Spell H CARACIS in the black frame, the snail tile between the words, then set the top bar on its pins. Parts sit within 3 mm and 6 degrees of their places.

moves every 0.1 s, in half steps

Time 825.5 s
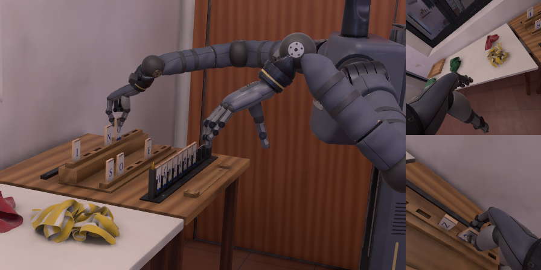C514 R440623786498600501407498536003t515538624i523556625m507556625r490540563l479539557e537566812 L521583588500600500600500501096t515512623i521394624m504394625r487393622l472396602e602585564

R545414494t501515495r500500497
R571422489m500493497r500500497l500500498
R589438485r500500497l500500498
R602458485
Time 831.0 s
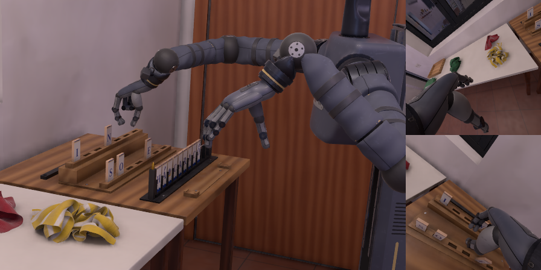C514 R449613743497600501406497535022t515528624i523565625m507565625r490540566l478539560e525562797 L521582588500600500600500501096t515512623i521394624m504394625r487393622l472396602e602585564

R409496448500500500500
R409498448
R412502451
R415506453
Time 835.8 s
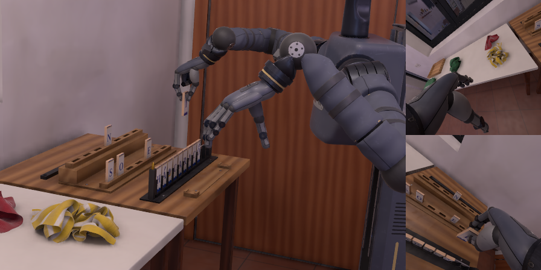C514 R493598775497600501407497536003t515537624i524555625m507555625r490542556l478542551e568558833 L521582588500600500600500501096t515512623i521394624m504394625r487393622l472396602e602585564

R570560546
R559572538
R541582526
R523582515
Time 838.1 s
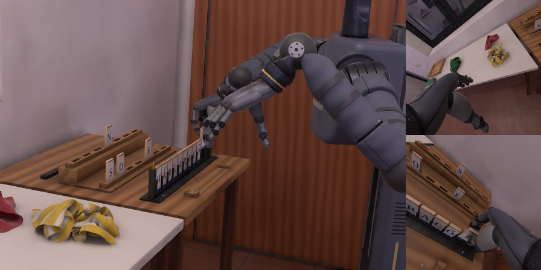C514 R509629785497600502407496536003t515537624i524555625m507555625r490542556l478542551e584562837 L521582588500600500600500501096t515512623i521394624m504394625r487393622l472396602e602585564

R500516500
R500534500t502511496i498494497m499494497r500501500
R498540499t501504499i499498499m500498499r500501500
R498534499t500499500i500501500m500501500r500499500
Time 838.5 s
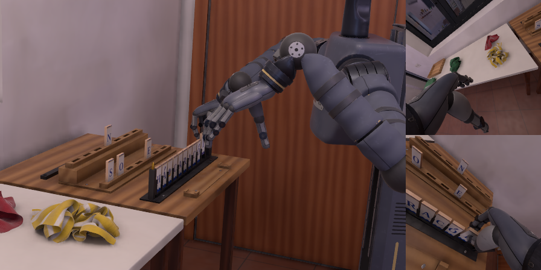C514 R509634785497600502407496536004t515536624i523555625m506555625r490543556l478542551e582564836 L521582588500600500600500501096t515512623i521394624m504394625r487393622l472396602e602585564

R501522498t500498500i501502500m500502500r500499500
R503510500t500497500i500503500m500503500
R500502500t500496500i500504500m500504500
R500496500t500494500i500508500m500507500r500499504l501498502
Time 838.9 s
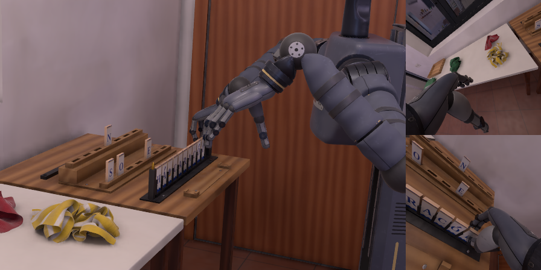C514 R509637785497600502407496536011t515533624i524558625m506559625r490542556l478542551e581565836 L521582588500600500600500501096t515512623i521394624m504394625r487393622l472396602e602585564

R500478500t500496500m500506500l500499503
R497456498r500499507l501498506
R480442480t500499500l500500504e480486500
R462440458m500501500r500500504l500500502
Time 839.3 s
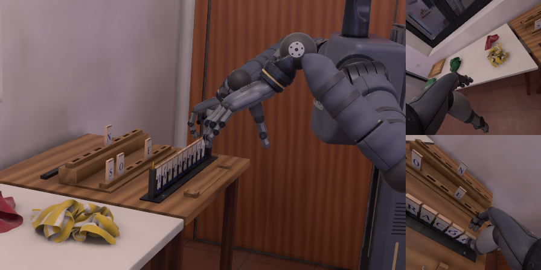C514 R508629783497600502407496536021t515529624i524565625m506565625r490540563l478540556e581563836 L521582588500600500600500501096t515512623i521394624m504394625r487393622l472396602e602585564

R442452441500500500500r500500502l500500502
R430468427r500500502
R424478422
R425484420l500500501
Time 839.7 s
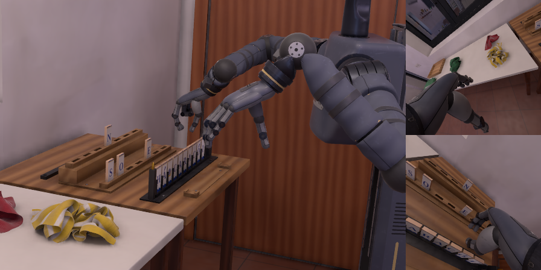C514 R493621769497600502407497536022t515529624i524565625m506565625r490540566l478540558e559564829 L521583588500600500600500501096t515512623i521394624m504394625r487393622l472396602e602585564

R425488420
R425494420
R423498419l501499501
R423498419
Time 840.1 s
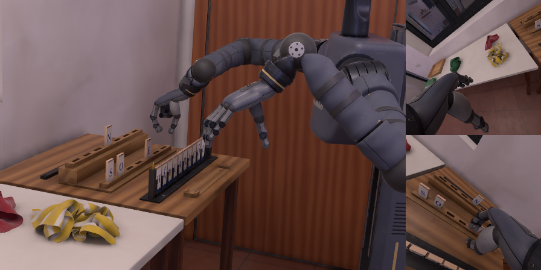C514 R477620751497600502407497536022t515529624i524565625m506565625r490541566l478539559e539565814 L521582588500600500600500501096t515512623i521394624m504394625r487393622l472396602e602585564

R425500420
R425502420499500502500
R425506420
R425508420
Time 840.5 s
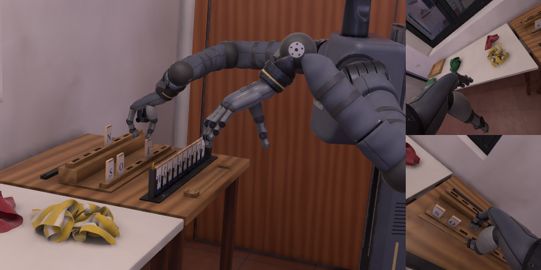C514 R461620734497600502407497536022t515529624i524565625m506565625r490540566l479539560e525567795 L521582588500600500600500501096t515512623i521394624m504394625r487393622l472396602e602585564

R424512422
R427516424499498502500
R439524436
R452530451499500502500
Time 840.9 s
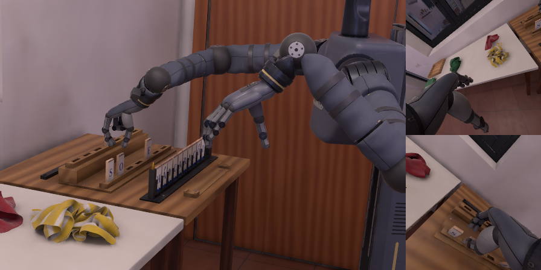C514 R446624718498600501407497536022t515529624i524565625m506565625r490540566l479539560e517569775 L521583588500600500600500501096t515512623i521394624m504394625r487393622l472396602e602585564

R474530475
R491526496
R498518503
R500512503
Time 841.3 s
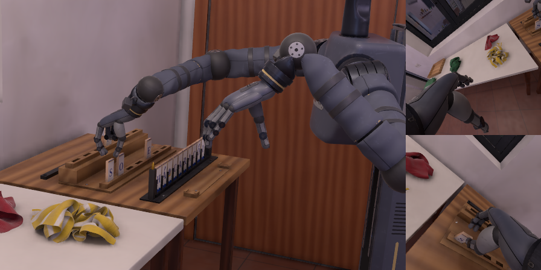C514 R442629715497600501407497536022t515529624i524565625m506565625r490540566l479539560e516571769 L521582588500600500600500501096t515512623i521394624m504394625r487393622l472396602e602585564

hold
hold
hold
hold
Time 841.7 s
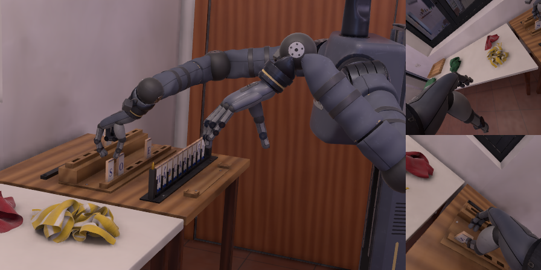C514 R442630715497600501407497536022t515529624i524565625m506565625r490540566l479539560e516572769 L521582588500600500600500501096t515512623i521394624m504394625r487393622l472396602e602585564

R502518501t500504500i500496500m500496500
R502536501500500497500
R502542501i500496500m500495500
R500534500t500503500i500496500m500495500
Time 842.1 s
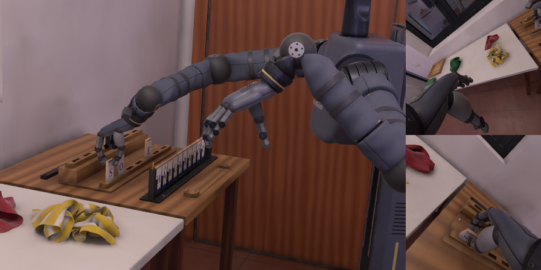C514 R442636715498600501407498536014t515532624i524561625m506561625r490540566l479539560e516574769 L521582588500600500600500501096t515512623i521394624m504394625r487393622l472396602e602585564

R500520500t500503500i500496500m500495500
R500506500t500503500i500496500m500495500
Rt500503500i500495500m500495500
Rt500504500i500495500m500495500
